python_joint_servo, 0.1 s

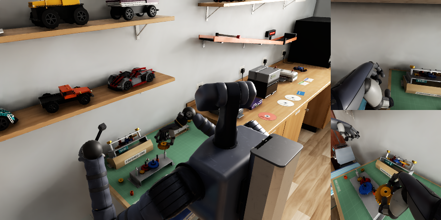R joints 31 32 -17 110 72 -83 21, 495 -116 106, -27 50 -82, 88 48 0, 15, tips 17 27 106, 17 69 107, 6 43 68, -10 41 60, -21 40 55. L joints 33 22 1 121 33 -101 56, 560 226 192, 26 -55 -79, -91 -42 0, 22, tips 16 -21 106, 17 -72 108, 6 -43 74, -10 -41 66, -21 -39 59. Torso joints 599. Base. Camera -296 554 848, 67 -59 -45, -67 -75 -3
right.servo_j([0.547, 0.566, -0.305, 1.921, 1.264, -1.448, 0.373])
right.gripper.move(0.015)
right.move_thumb(0.017, 0.027, 0.106)
right.move_index(0.017, 0.069, 0.107)
right.move_middle(0.006, 0.043, 0.068)
right.move_ring(-0.010, 0.041, 0.060)
right.move_little(-0.021, 0.040, 0.055)
left.servo_j([0.579, 0.392, 0.015, 2.117, 0.575, -1.756, 0.979])
left.gripper.move(0.022)
left.move_thumb(0.016, -0.021, 0.106)
left.move_index(0.017, -0.072, 0.108)
left.move_middle(0.006, -0.043, 0.074)
left.move_ring(-0.010, -0.041, 0.066)
left.move_little(-0.021, -0.039, 0.059)
torso.move(0.599)
base.move(0.000, 0.000, 0.000)

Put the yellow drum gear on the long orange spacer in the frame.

right.servo_j([0.592, 0.493, -0.392, 1.903, 1.249, -1.456, 0.357])
right.gripper.move(0.011)
right.move_thumb(0.018, 0.029, 0.106)
right.move_index(0.017, 0.068, 0.107)
right.move_middle(0.006, 0.043, 0.069)
left.move_index(0.016, -0.073, 0.108)
left.move_middle(0.006, -0.044, 0.074)
left.move_ring(-0.010, -0.041, 0.065)
left.move_little(-0.021, -0.039, 0.060)
